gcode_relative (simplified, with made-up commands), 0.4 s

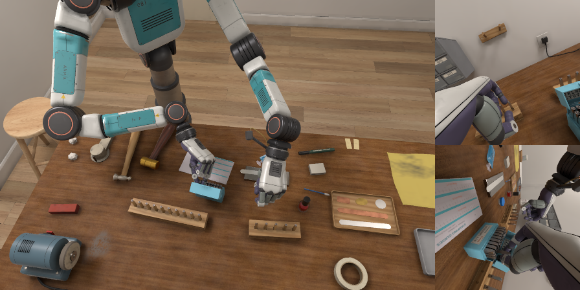R 513 -173 90, 43 -60 -68, 83 56 3, 0, tips 15 44 122, 16 64 122, 7 34 73, -8 29 64, -17 31 56. L 671 -74 102, 0 -37 -93, -75 61 -25, 2, tips 17 -33 104, 18 -63 104, 7 -36 86, -8 -31 78, -18 -32 70. Camera 902 -346 896, -47 31 -83, 60 80 -5

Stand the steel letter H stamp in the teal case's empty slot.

T1 G91 G1 X-4.2 Y8.5 Z10.0 A0.0 B0.0 C-0.1 S0.0
T1 M100 (thumb) -0.4 -3.5 -0.5
T1 M100 (index) -0.6 2.2 0.2
T1 M100 (ring) 0.0 0.0 -0.9
T2 G91 G1 X0.4 Y-2.2 Z0.1 A0.0 B0.0 C-0.1 S2.6
